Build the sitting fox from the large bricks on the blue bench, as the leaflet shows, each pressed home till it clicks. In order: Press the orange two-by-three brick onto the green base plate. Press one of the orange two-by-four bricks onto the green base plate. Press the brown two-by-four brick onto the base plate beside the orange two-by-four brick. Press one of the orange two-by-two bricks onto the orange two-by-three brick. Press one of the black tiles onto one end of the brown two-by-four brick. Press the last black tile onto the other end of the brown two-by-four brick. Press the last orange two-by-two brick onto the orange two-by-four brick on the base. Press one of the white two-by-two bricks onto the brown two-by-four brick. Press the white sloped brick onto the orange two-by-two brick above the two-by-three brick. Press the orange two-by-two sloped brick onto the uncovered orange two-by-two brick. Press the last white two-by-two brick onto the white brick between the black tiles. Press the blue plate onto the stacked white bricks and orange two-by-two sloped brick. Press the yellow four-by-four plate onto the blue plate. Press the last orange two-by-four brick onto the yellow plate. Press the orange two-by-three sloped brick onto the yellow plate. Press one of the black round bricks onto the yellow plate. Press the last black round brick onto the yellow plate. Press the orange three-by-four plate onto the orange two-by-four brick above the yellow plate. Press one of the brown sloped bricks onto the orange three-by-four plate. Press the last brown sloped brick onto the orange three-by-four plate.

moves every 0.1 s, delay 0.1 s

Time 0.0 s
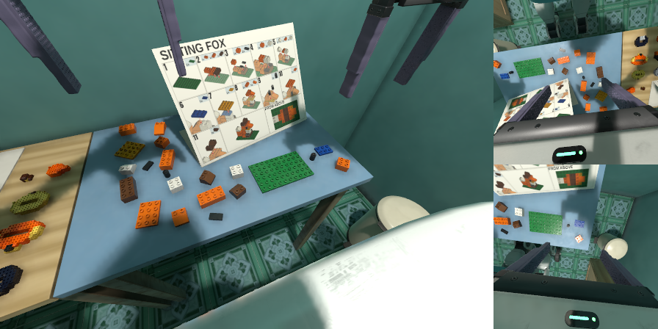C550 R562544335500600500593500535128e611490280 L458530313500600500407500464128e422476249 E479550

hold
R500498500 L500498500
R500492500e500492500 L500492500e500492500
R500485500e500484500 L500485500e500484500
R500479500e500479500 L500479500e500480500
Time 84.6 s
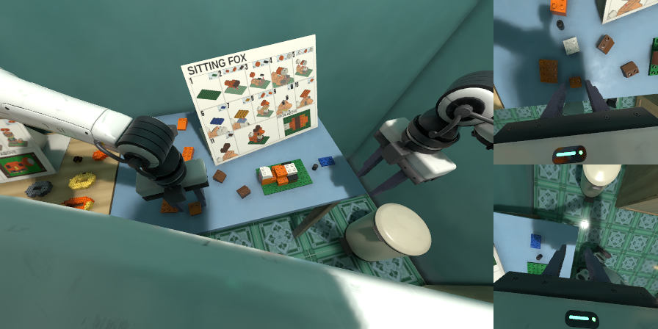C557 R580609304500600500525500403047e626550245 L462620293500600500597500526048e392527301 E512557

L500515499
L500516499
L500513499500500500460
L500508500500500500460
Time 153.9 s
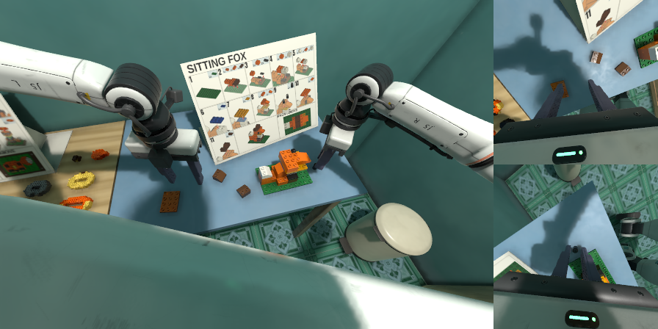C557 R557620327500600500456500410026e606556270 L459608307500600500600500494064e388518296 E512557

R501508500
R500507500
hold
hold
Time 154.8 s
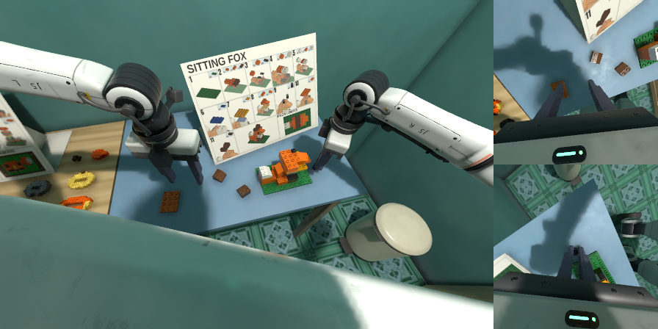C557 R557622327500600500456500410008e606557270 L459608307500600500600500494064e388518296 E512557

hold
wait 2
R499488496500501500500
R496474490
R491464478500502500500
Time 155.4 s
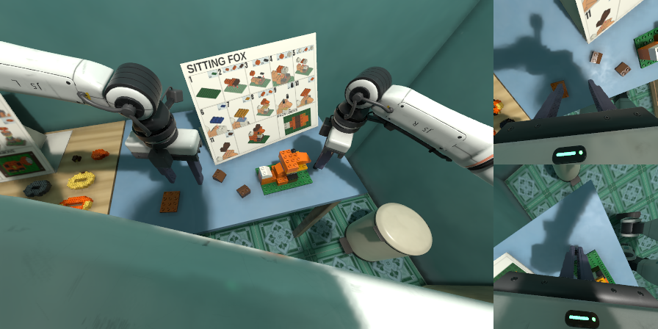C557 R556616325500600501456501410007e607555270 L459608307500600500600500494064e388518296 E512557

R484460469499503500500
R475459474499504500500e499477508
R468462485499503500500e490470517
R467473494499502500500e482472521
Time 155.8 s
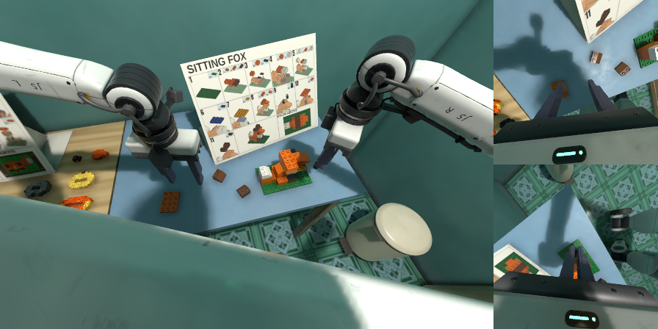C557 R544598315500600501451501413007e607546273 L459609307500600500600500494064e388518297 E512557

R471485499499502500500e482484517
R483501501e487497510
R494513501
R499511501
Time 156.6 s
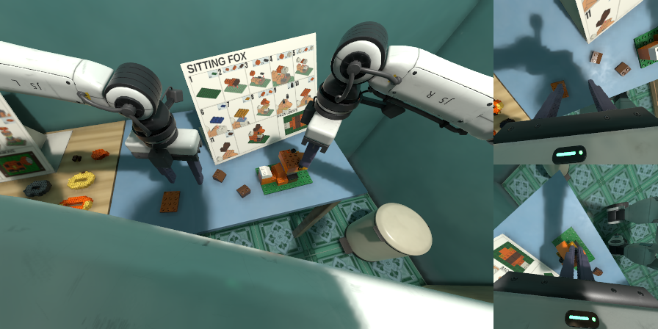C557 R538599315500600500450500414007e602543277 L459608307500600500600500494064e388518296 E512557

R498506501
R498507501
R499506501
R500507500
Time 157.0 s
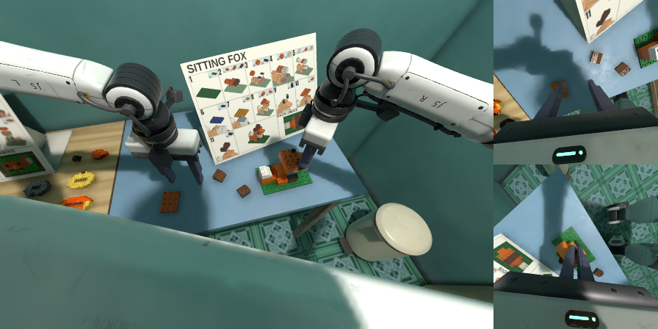C557 R537602316500600500450500414007e601545277 L459608307500600500600500494064e388518296 E512557

R500508500
R500509500
R500510500
L500500501
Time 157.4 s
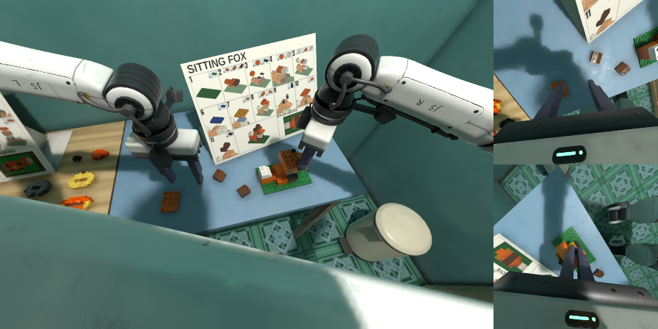C557 R538603316500600501450501414007e601545277 L459608307500600500600500494064e388518297 E512557

hold
R500510500
hold
R500509500
R500505500
R500500500499500500510
R500499500499500500509
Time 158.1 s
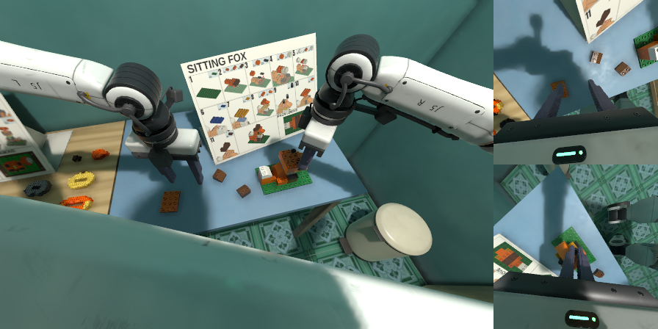C557 R538603316500600500450500414008e601545277 L459608307500600500600500494064e388518296 E512557

R500498500
hold
hold
hold
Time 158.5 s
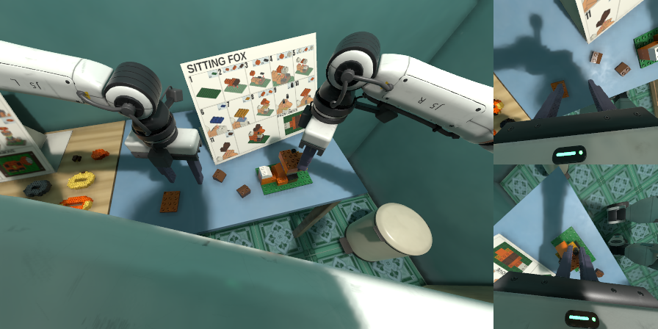C557 R538602316500600500450500414017e601545277 L459608307500600500600500494064e388518296 E512557

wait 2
R502492497 L493500497500499500500
R506484491 L485500493500497500500
R515481479 L478507488500496500500
R523483468 L474515486500496500500
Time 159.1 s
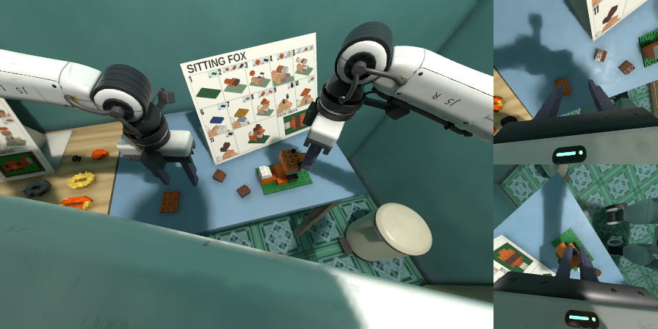C557 R541597311500600500450500414017e605543274 L453609304500600500600500498064e382520291 E512557

R528485460e534483471 L474518487500495500500
R531485456e535481465 L478517489500495500500e481517477
R532486455e533488461 L485515492500497501500e490515487
R531488457 L492513495500499501500e495510494
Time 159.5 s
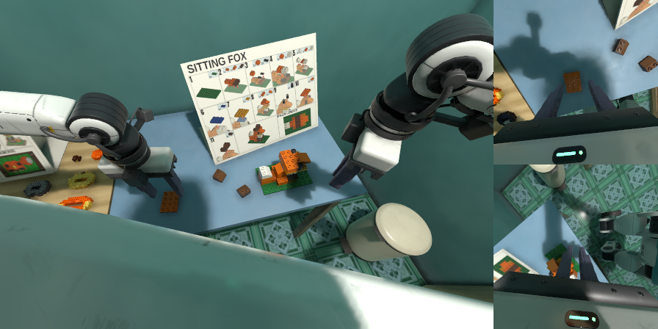C557 R554590293500600501450501414017e620537259 L444617299500600500600500504064e374528282 E512557

R527491462 L497507499e497505497
R522494468 L499502500
R517499476
R511503484 L500500500
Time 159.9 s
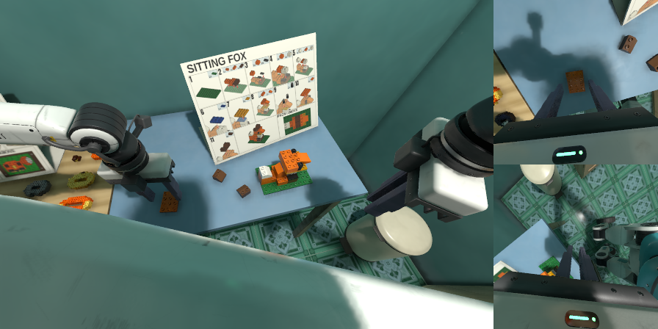C557 R564587279500600501450500414017e629535244 L443618299500600500600500504064e374529281 E512557

R506503492
hold
hold
hold
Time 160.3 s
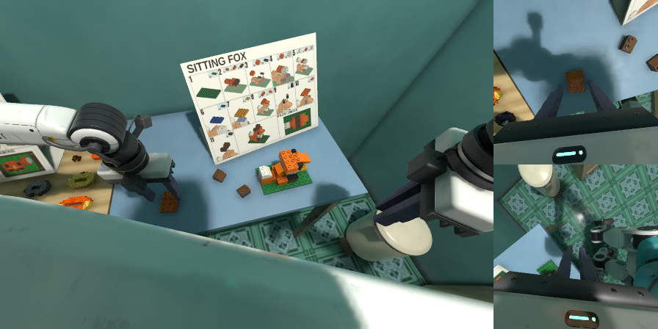C557 R565588277500600500450500414017e630535241 L443618299500600500600500504064e374529281 E512557

L500509500
L500517500
L500518500e502510504
L500515500
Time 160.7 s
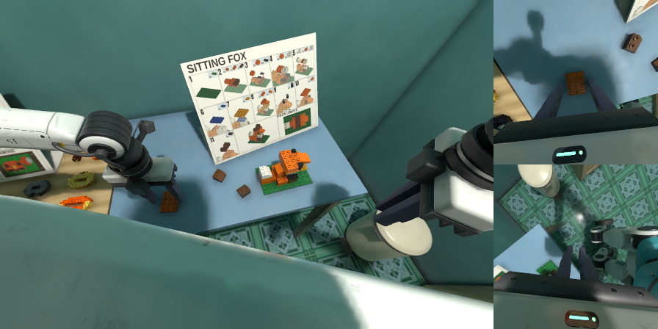C557 R565588277500600500450500414017e630535241 L443624299500600500600500504064e374531283 E512557

L500509500
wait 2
L500500500500500500460
L500500500500500500460
L500501500500500500460
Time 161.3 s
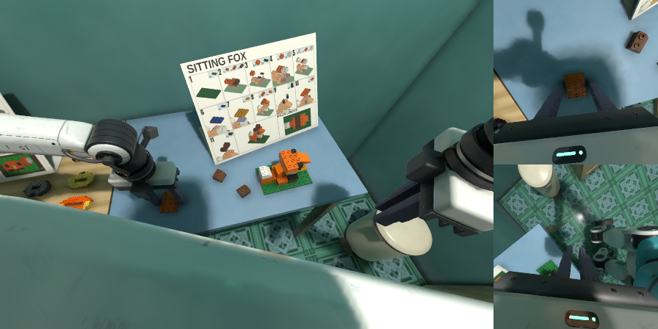C557 R565588277500600500450500414017e630535241 L443627299500600500600500504064e375532283 E512557

L500501500500500500460
L500500500500500500490
L500500500500500500490
L500500500500500500490
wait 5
L505489501500499500500
L512478503
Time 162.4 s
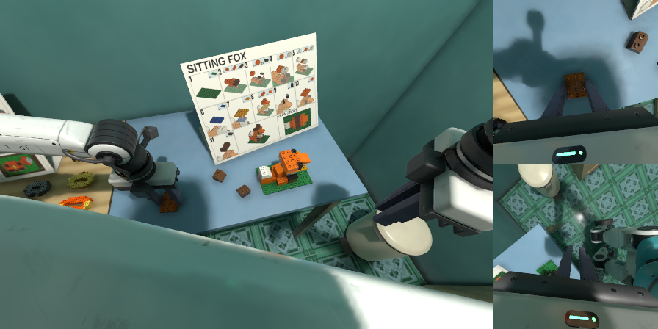C557 R565588277500600500450500414017e630535241 L443626299500600500600500504047e375532283 E512557

L527473507500498500500
L542473511500496500500
L551478514500496500500
L555483514500496500500e552485543
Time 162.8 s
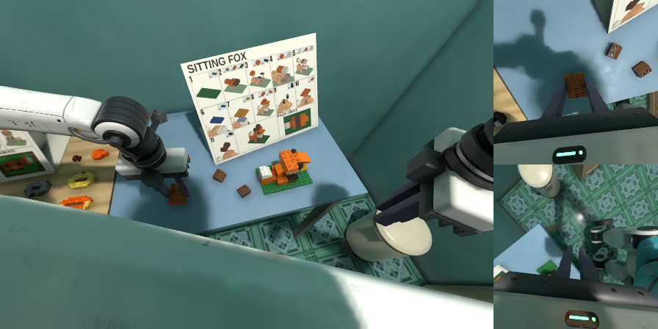C557 R565588277500600500450500414017e630535241 L457614303500600500600500509047e388527298 E512557

L556485514500496499500e554486536
L557485515500496499500e553490529
L557486515500496499500e552492523
L557487514500496499500
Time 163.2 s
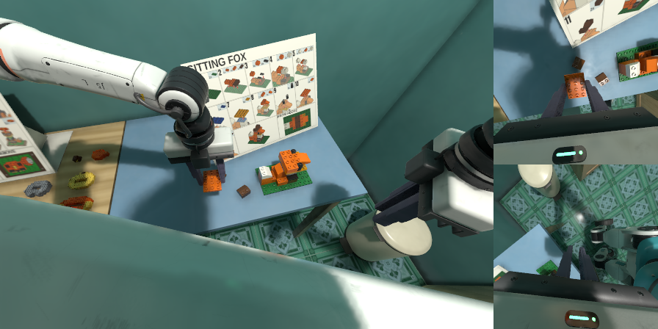C557 R565588277500600500450500414017e630535241 L482608309499600500599501515047e413522312 E512557

L556487514500496499500
L556487514500497499500
L556487515501497499500
L554487515501496499500
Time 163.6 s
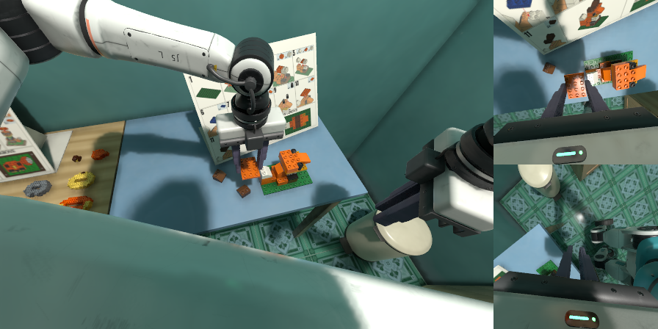C557 R565588277500600500450500414017e630535241 L507602315499600499598501520047e437520316 E512557

L548490513501496499500
L541494511501497499500
L529499509
L519503506
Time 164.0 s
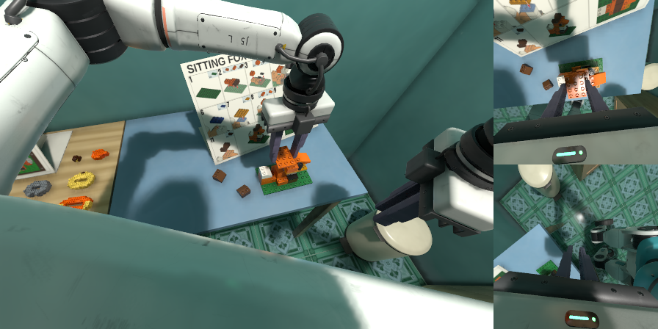C557 R565588277500600500450500414017e630535241 L527598320499600499597501525047e454521315 E512557

L509503504
hold
hold
hold
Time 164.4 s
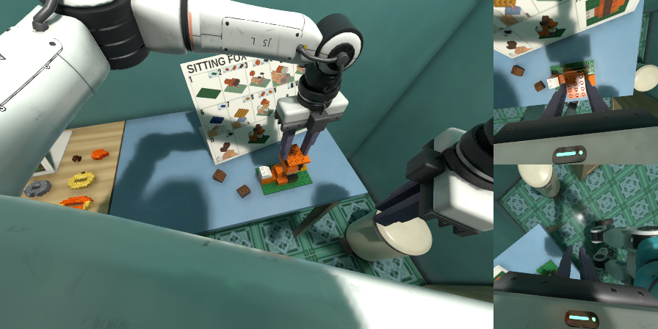C557 R565588277500600500450500414017e630535241 L531599321500600500597500525047e456522314 E512557

hold
L500500500
L500502500
L500505499
L500507499
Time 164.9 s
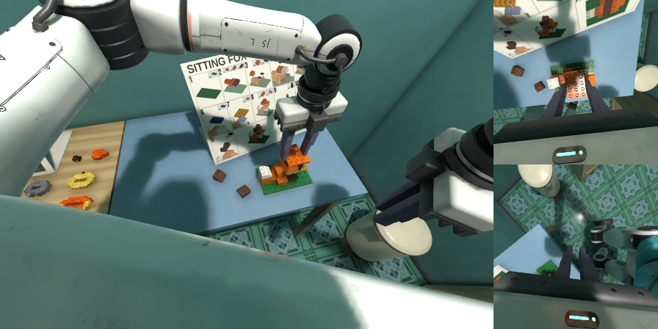C557 R565588277500600500450500414017e630535241 L531600321500600500597500525047e456522315 E512557

L500507500
L500506500
L500507500
L500509500
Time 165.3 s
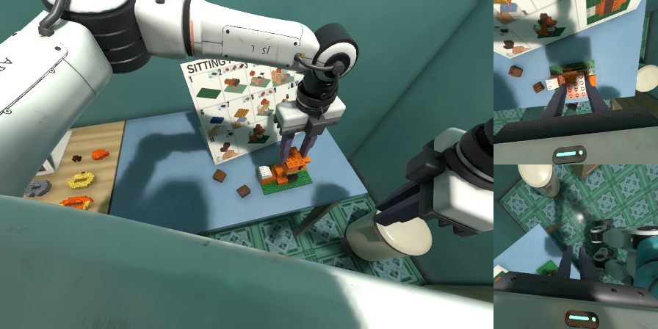C557 R565588277500600500450500414017e630535242 L531602321500600501597500525047e457523315 E512557

L500512500
L500515500
L500518500
L500521500
L500521500
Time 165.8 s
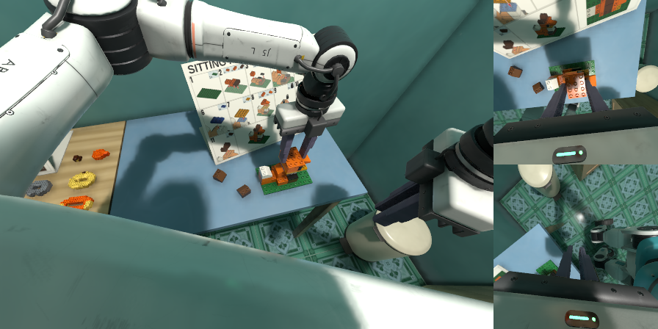C557 R565588277500600500450500414017e630535242 L531603322500600501597500525047e457524315 E512557

L500521500
hold
hold
L500510500
L500502500499500500510
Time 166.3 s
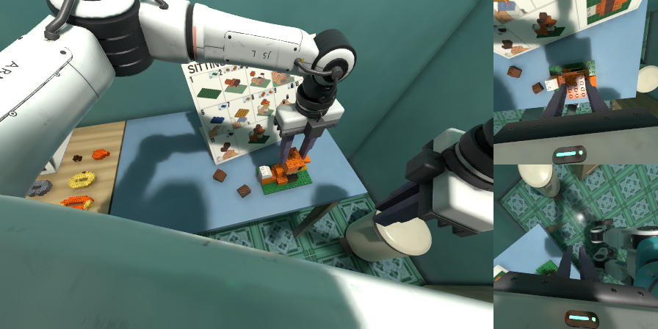C557 R565588277500600500450500414017e630535242 L531603322500600501597500525047e457524315 E512557

L500499500499500500509
L500498500
hold
hold
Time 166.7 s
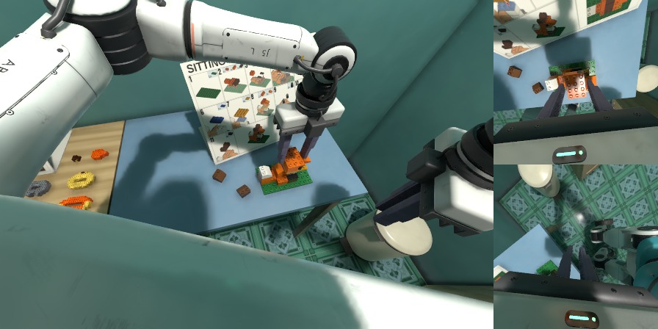C557 R565588277500600500450500414017e630535241 L531603321500600500597500525056e457524315 E512557

hold
hold
hold
L498491499
L493483497500499500497
